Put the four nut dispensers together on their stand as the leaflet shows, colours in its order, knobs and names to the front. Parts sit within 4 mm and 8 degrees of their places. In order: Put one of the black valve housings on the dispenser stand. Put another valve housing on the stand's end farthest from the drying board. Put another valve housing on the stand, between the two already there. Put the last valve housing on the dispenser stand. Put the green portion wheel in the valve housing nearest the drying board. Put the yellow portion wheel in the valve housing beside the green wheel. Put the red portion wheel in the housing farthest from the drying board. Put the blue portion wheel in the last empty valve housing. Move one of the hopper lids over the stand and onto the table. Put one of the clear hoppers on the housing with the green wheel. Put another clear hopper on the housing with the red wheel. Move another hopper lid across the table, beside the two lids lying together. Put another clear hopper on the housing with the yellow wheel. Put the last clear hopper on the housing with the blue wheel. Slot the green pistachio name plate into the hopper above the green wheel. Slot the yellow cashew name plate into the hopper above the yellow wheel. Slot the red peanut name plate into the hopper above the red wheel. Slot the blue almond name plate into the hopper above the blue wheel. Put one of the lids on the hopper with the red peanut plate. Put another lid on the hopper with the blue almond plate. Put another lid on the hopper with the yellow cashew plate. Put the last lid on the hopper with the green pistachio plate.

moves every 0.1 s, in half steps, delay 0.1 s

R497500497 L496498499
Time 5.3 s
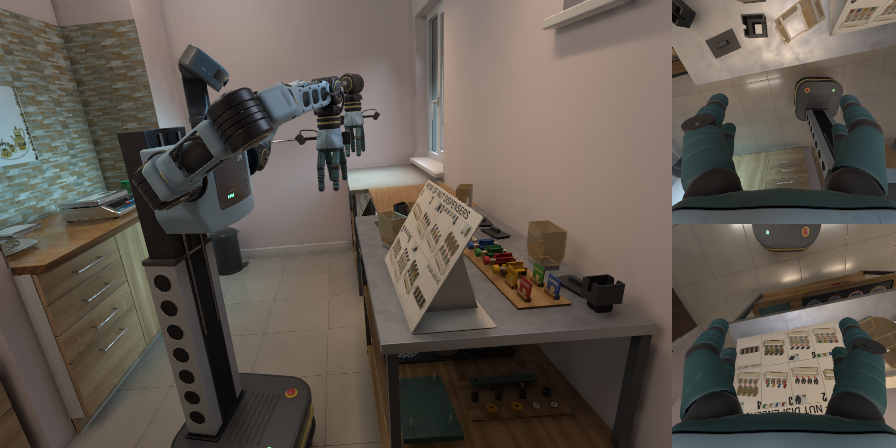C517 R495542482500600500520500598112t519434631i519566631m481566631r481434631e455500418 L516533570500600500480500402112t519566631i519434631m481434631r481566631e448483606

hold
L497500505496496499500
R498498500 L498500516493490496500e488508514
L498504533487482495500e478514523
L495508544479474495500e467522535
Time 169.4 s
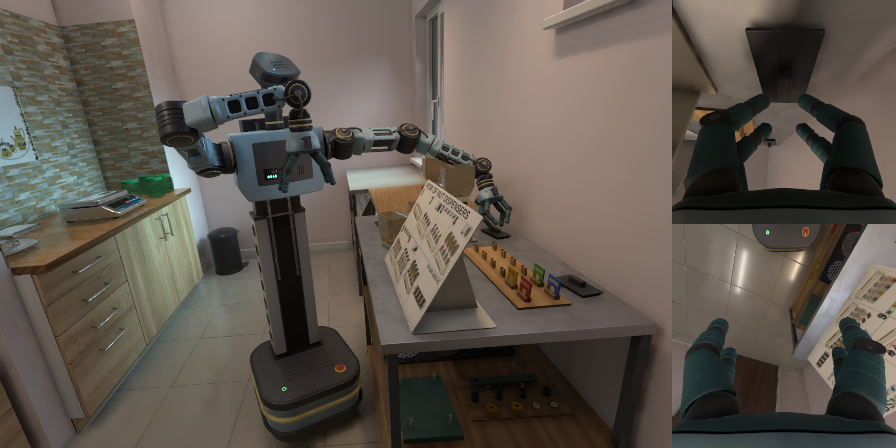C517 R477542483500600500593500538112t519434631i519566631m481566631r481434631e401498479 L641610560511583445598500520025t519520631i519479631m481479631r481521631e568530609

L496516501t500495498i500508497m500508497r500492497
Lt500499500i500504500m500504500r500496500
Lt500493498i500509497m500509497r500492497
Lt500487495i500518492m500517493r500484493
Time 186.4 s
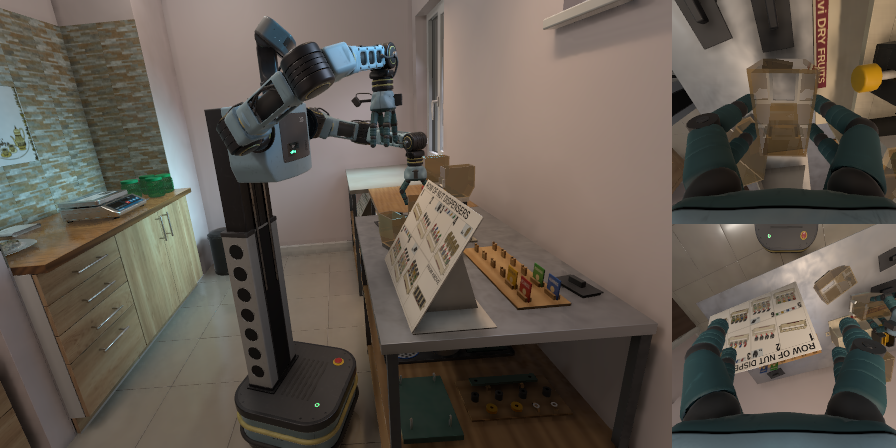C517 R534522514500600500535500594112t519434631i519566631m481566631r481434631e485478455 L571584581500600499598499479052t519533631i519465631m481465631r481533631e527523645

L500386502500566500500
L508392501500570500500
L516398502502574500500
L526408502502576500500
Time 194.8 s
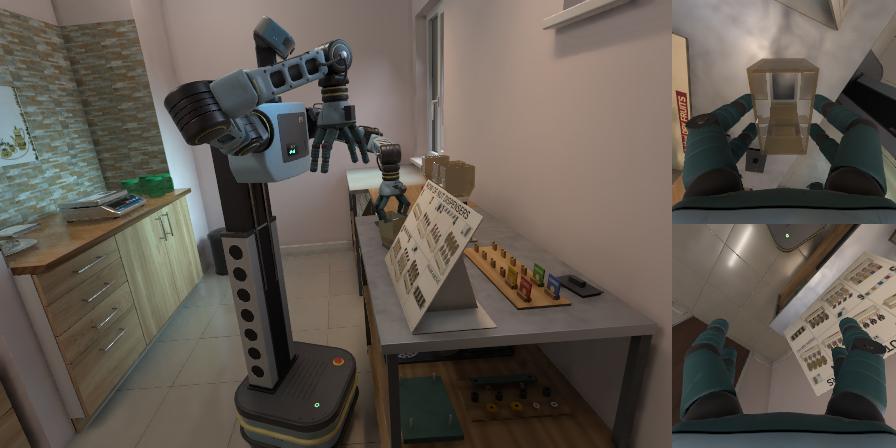C517 R500527459500600500575500567112t519434631i519566631m481566631r481434631e435495424 L543593554500600501406500466056t519535631i519464631m481464631r481535631e534531630

Lt500472492i500542485m500541486r500460485
Li500540485
Lt500476493i500539487m500538487r500463487
L500500502t500477494i500536488m500536488r500465488
Lt500478494i500535489m500534489r500467489
Lt500479495i500534490m500533490r500468490
Li500533490
Lt500480495m500532490r500469490
L500494502i500532490
L500480502
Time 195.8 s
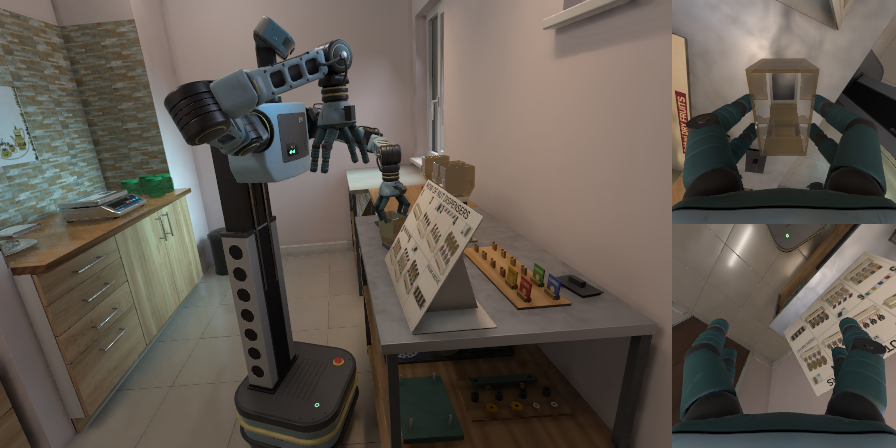C517 R500527459500600500575500567112t519434631i519566631m481566631r481434631e435495424 L543593554500600501406500466052t519533630i519465631m481465631r481533631e534531630

L506460517500494500500
R498498504 L518442542500482500500
L531430571500472500500
L541424594500462500500
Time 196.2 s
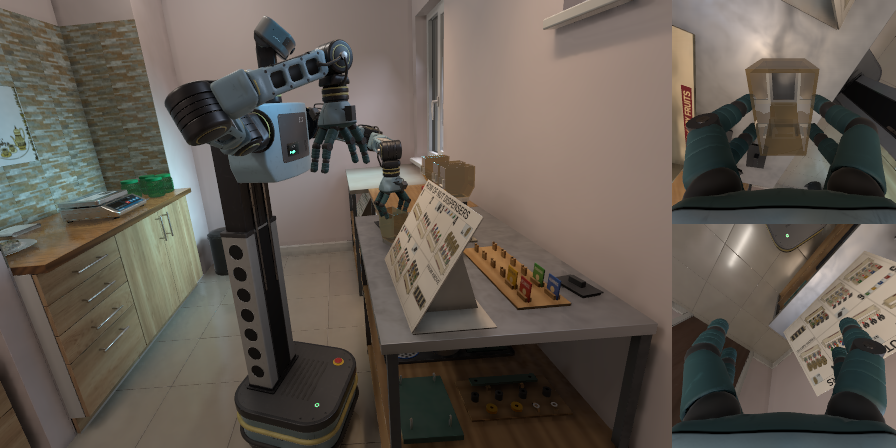C517 R500527459500600500575500567112t519434631i519566631m481566631r481434631e435495424 L544588557500600501407500463052t519533630i519465631m481465631r481533631e534529632

L546422607500458500500
L550422613500452500500
L550424613500450500500
L548424613502448500500
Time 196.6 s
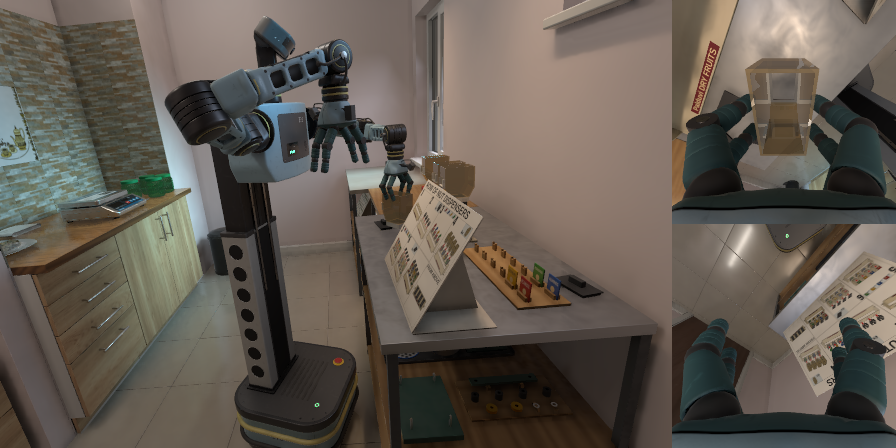C517 R500527459500600500575500567112t519434631i519566631m481566631r481434631e435495424 L552576573500600500417500444052t519533630i519465631m481465631r481533631e528521645

L550424613502446500500
L552422611502444500500
L556424608502444500500
L563426602500442500500
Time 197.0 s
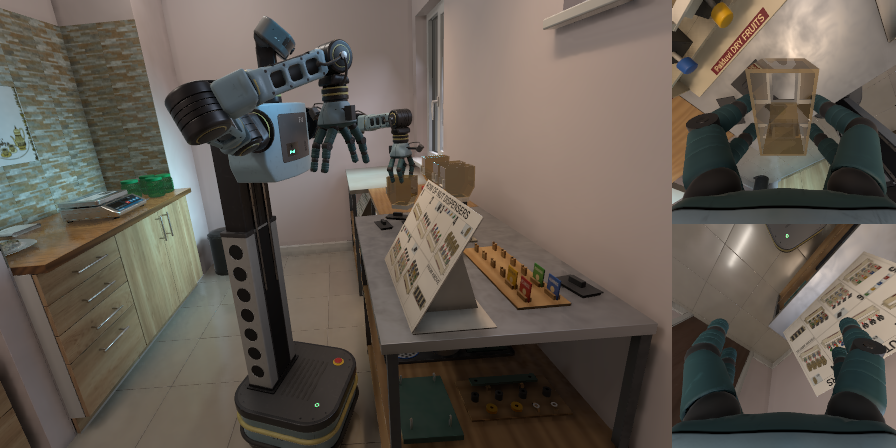C517 R500527459500600500575500567112t519434631i519566631m481566631r481434631e435494424 L560564591500600500438500422052t519533630i519465631m481465631r481533631e519513655

L576432594500442500500
L591438583500442500500
L608450565502446500500e541498468
L622466544502448500500e563498446
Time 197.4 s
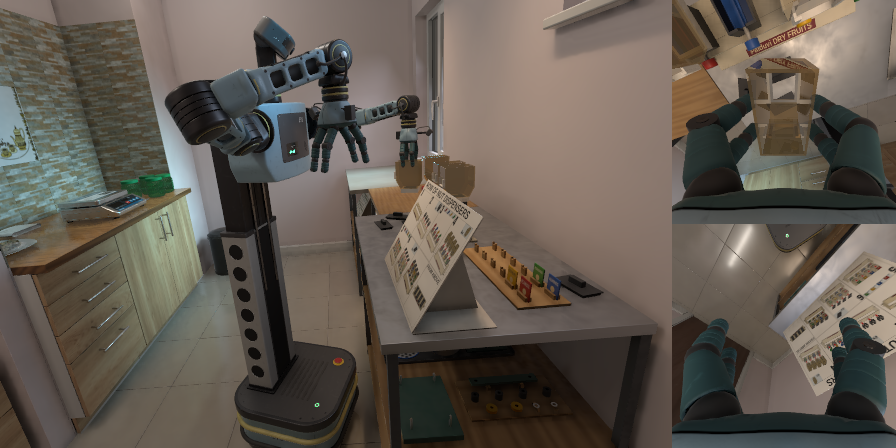C517 R500527459500600500575500567112t519434631i519566631m481566631r481434631e435494424 L572552607499600499467499406052t519533630i519465631m481465631r481533631e516510658

L630484524502456498500e577500427
L628500506502464498500
L609510496502476496500
L581512492
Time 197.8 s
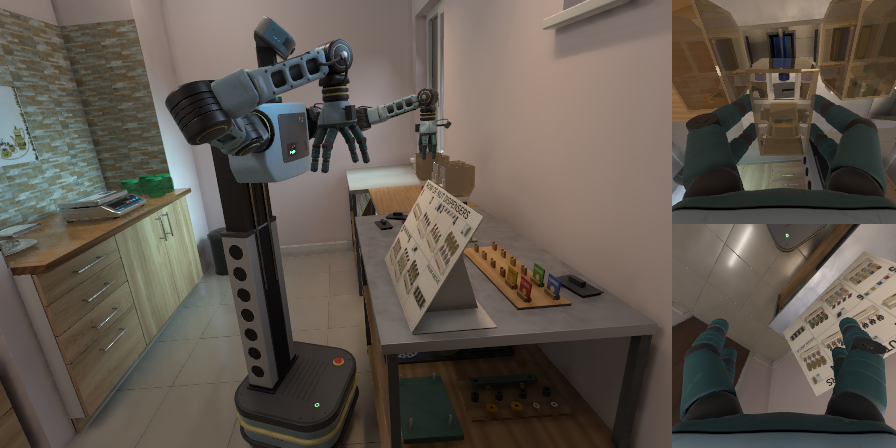C517 R500527459500600500575500567112t519434631i519566631m481566631r481434631e435495424 L593549613498600499493498400052t519533630i519465631m481465631r481533631e527510648

L549508493502494496500
L524504496
hold
hold
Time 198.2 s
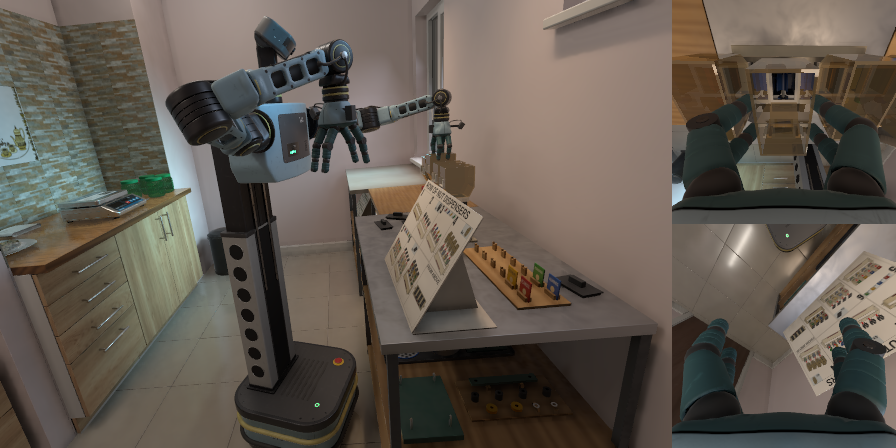C517 R500527459500600500575500567112t519434631i519566631m481566631r481434631e435495424 L604550612498600499499499400052t519533630i519465631m481465631r481533631e534510639

hold
hold
hold
hold
hold
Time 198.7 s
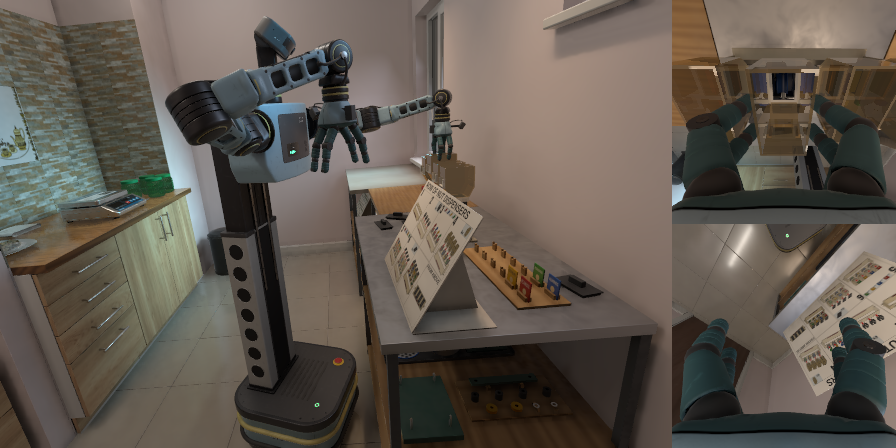C517 R500527459500600500575500567112t519434631i519566631m481566631r481434631e435495424 L605551612499600500499500400052t519533630i519465631m481465631r481533631e534510638

L494498497
hold
hold
L498496500
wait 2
L496498500
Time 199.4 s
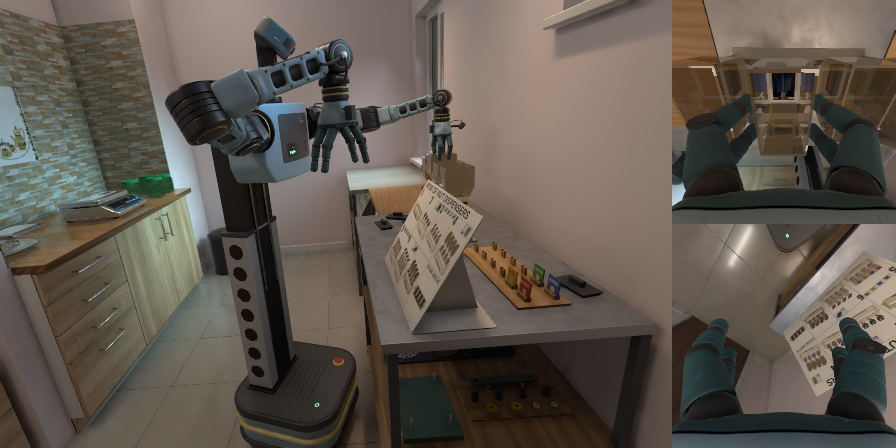C517 R500527459500600500575500567112t519434631i519566631m481566631r481434631e435495424 L605551611499600500499500400052t519533630i519465631m481465631r481533631e534510638

L496502500
L496506500502502500500
L496510500
L496510500
L496510500
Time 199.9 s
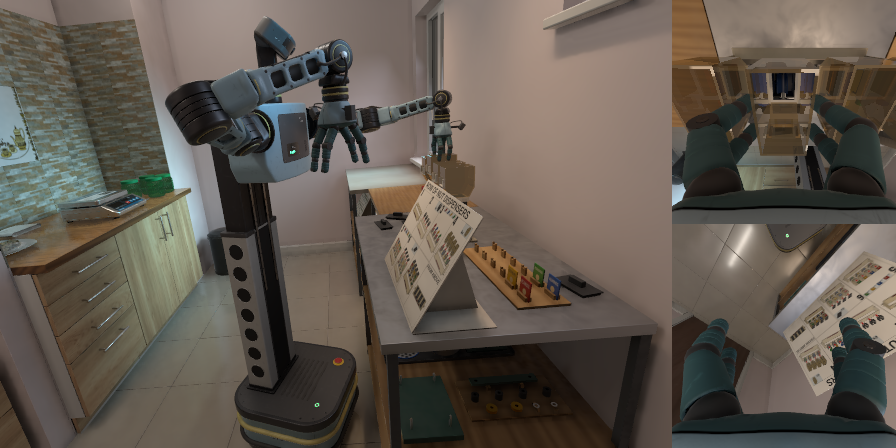C517 R500527459500600500575500567112t519434631i519566631m481566631r481434631e435495424 L604552611499600500498500400052t519533630i519465631m481465631r481533631e534511638

L496510500
L496512500
L498512500
L498512500
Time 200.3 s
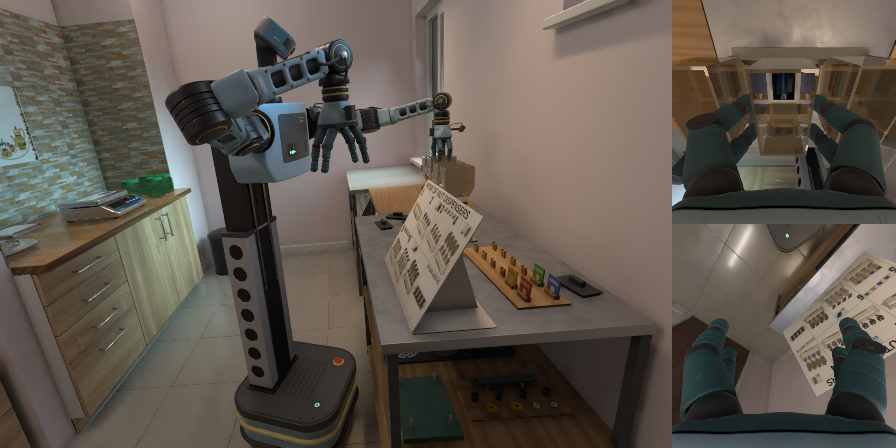C517 R500527459500600500575500567112t519434631i519566631m481566631r481434631e435495424 L604554611499600501498500400052t519533630i519465631m481465631r481533631e534512639

L498510500
hold
hold
hold
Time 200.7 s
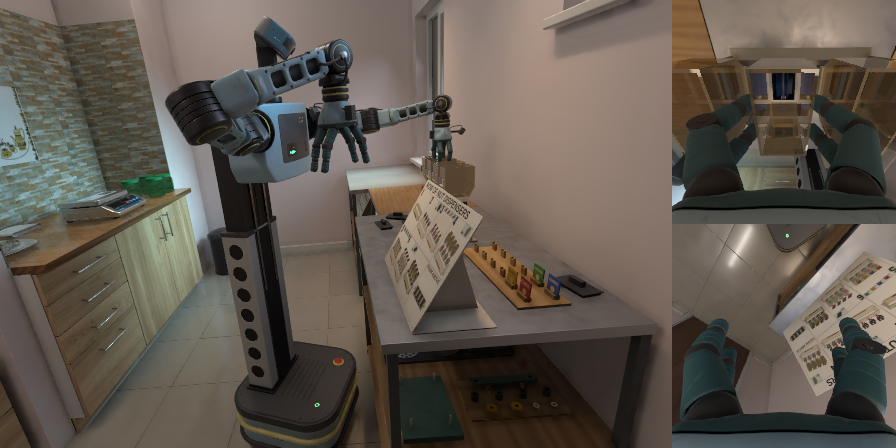C517 R500527459500600500575500567112t519434631i519566631m481566631r481434631e435495424 L604556611499600500498500400052t519533630i519465631m481465631r481533631e534512639

Lt500490498i500517497m500517497r500484497
Lt500501500i500500501m500501500r500501500
Lt500502500i500498500m500498500r500502500
Lt500504500i500496500m500496500r500504500
Lt500508500i500492499m500492500r500508500
Lt500509500m500492500r500508500
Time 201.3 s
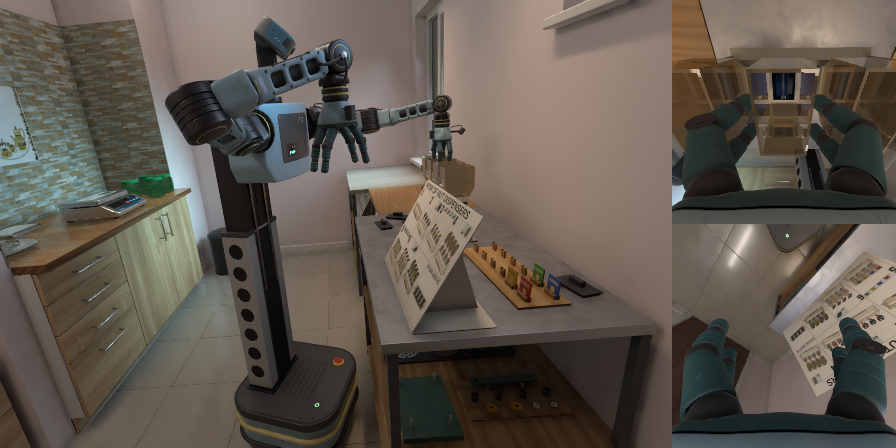C517 R500527459500600500575500567112t519434631i519566631m481566631r481434631e435495424 L604556611499600501498500400059t519536630i519462631m481462631r481536631e534512639

Lt500505501i500496500m500496500r500505500
Li500499500
Li500501500
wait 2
L498490500
L498478500
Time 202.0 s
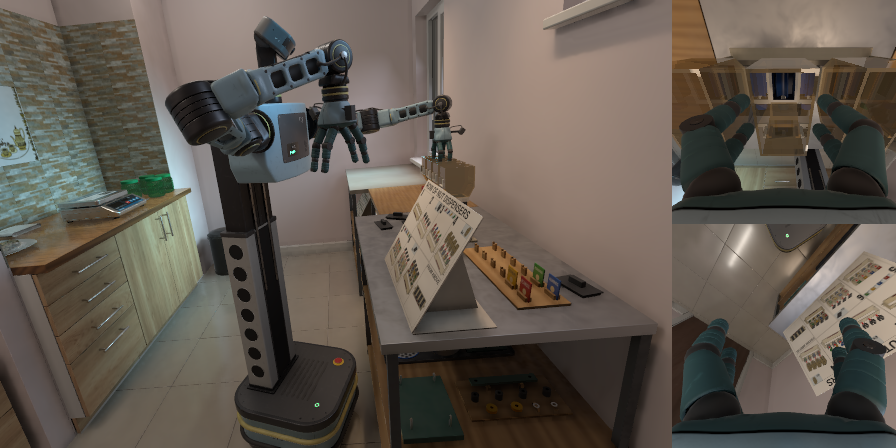C517 R500527459500600500575500567112t519434631i519566631m481566631r481434631e435495424 L604556611499600500498500400069t519543631i519457631m481457631r481542631e534512639

L496456500
L496434500
L496420500
L498418500
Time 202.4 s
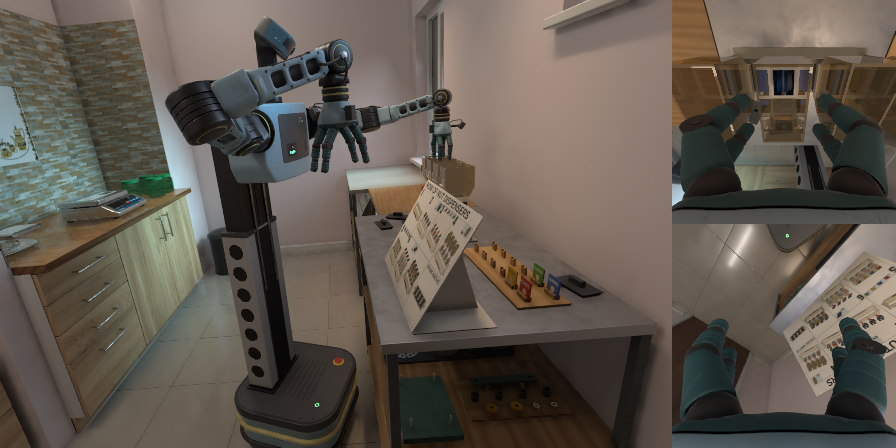C517 R500527459500600500575500567112t519434631i519566631m481566631r481434631e435495424 L604549611499600500498500400069t519543631i519457631m481457631r481542631e534510638

L498434502
L498454500
L498474502
hold
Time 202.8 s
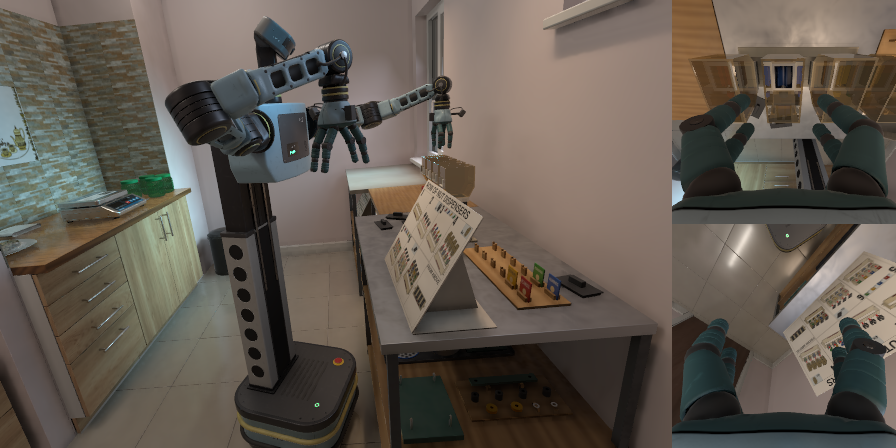C517 R500527459500600500575500567112t519434631i519566631m481566631r481434631e435495424 L604538611499600500498500400069t519543631i519457631m481457631r481542631e536506636

hold
L496498500
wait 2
B500499502
B499498506
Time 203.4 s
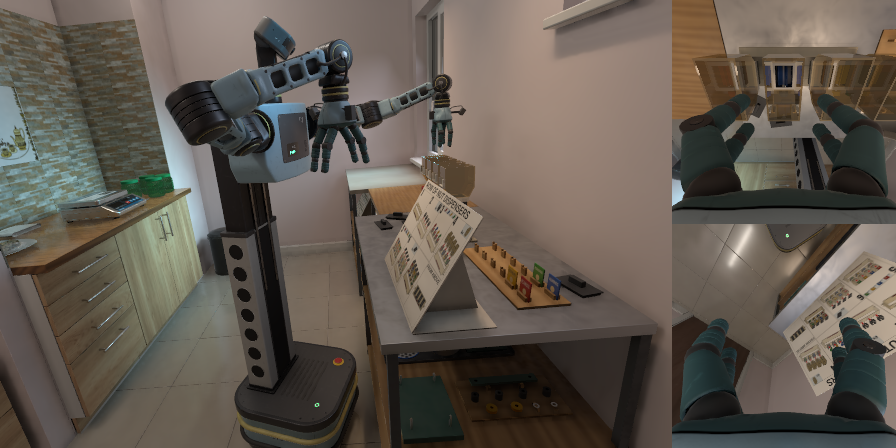C517 R500527459500600500575500567112t519434631i519566631m481566631r481434631e435495424 L604537611499600500498500400069t519543631i519457631m481457631r481542631e536506636

B498496513
B497493520
B496490528
B495488534
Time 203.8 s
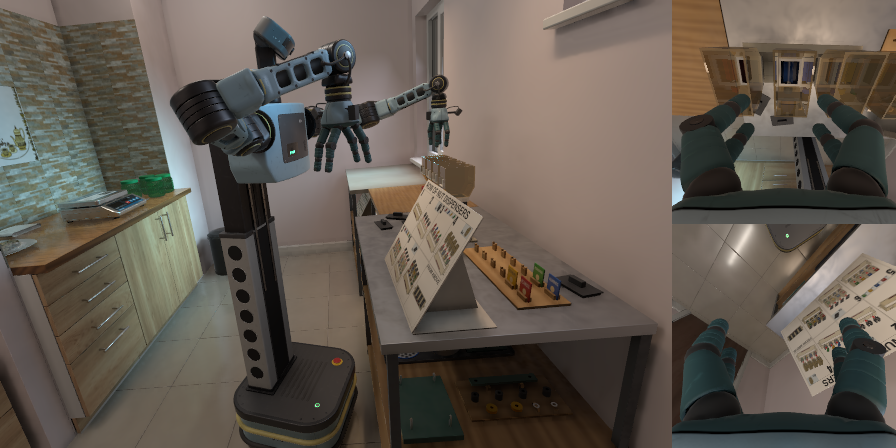C517 R502527460500600500572500569112t519434631i519566631m481566631r481434631e438495423 L601538616499600500501500400069t519543631i519457631m481457631r481542631e532506638

R496500497 B494487541
B493484547
B493482553
B492480559
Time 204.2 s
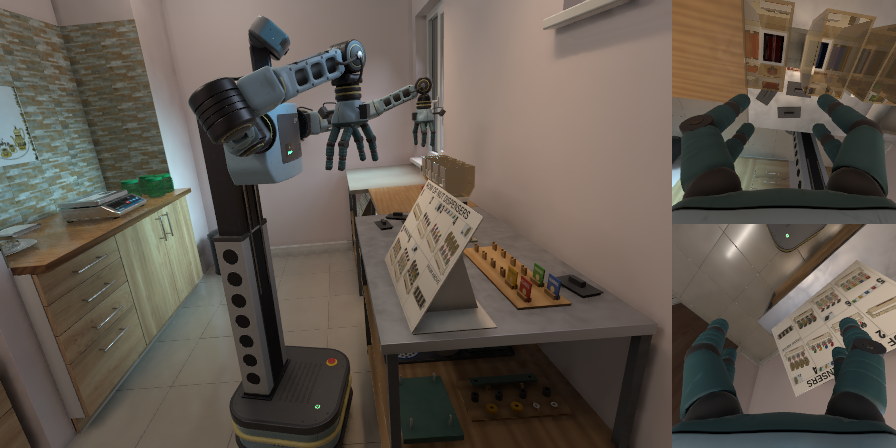C517 R508527463500600500564500577112t519434631i519566631m481566631r481434631e449495419 L589538630499600500513500401069t519543631i519457631m481457631r481542631e517506643

B492478564
B491476569
B491475573
B490474577
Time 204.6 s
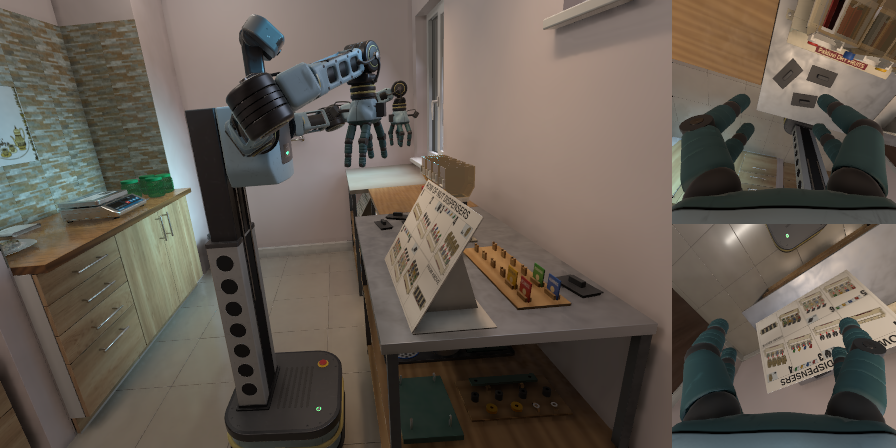C517 R517527470500600500548500588112t519434631i519566631m481566631r481434631e468495416 L566538648499600500531500405069t519543631i519457631m481457631r481542631e493506649

B490473580
B489472582
B489471584
B489470586
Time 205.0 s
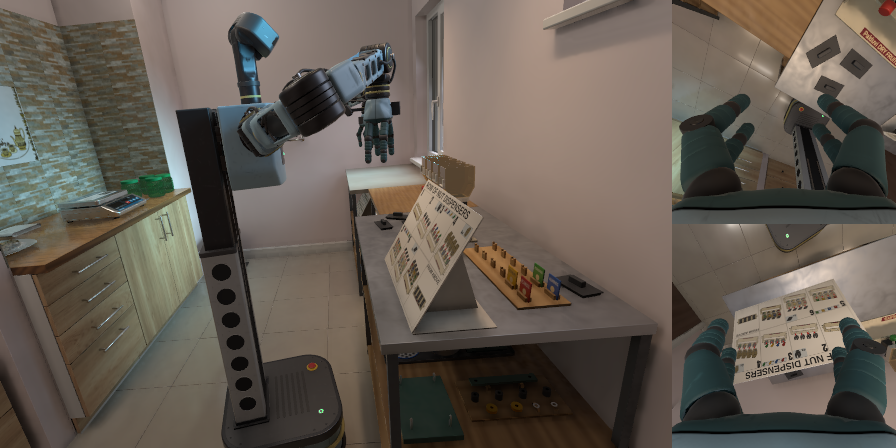C517 R527527481500600500527500596112t519434631i519566631m481566631r481434631e491495417 L533538666499600500552500415069t519543631i519457631m481457631r481542631e462506649

B489470587
B489470588
B489470587
B489470586
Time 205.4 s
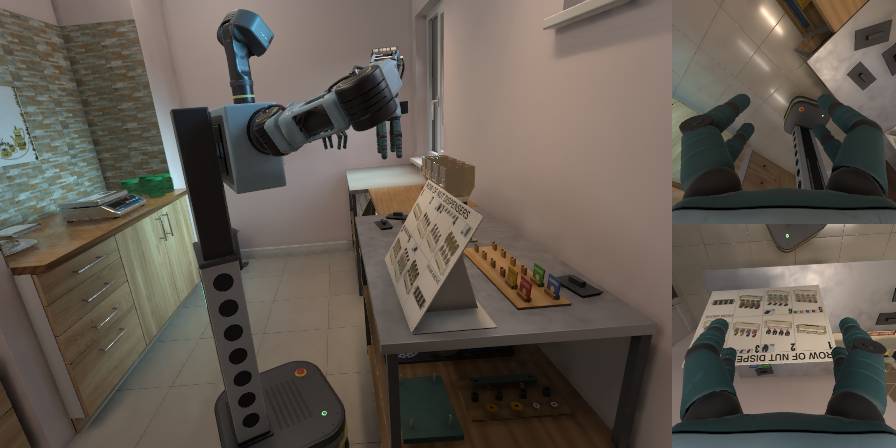C517 R534527495500600500502500600112t519434631i519566631m481566631r481434631e516495424 L493537675499600500572500430069t519543631i519457631m481457631r481542631e429506641

B489471585
B490472583
B490473580
B490473577
